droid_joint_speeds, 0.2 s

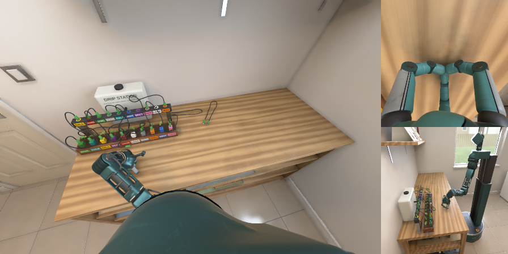R joints -40 20 97 -35 -94 -128, 452 230 0, 0 -1 -100, -93 38 0, 0, tips 0 -8 136, 8 5 135, -7 4 137. Torso joints 638. Base. Camera 104 -18 709, 62 -15 -77, -24 -97 0

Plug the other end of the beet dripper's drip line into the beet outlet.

[-0.28, -0.39, 0.68, -0.49, 0.63, 0.06, 0.94, 0.000, -0.043, 0.002, 0.032, 0.019, 0.003, -0.040, 0.027, 0.006, 0.000, 0.000, 0.000, 0.00]
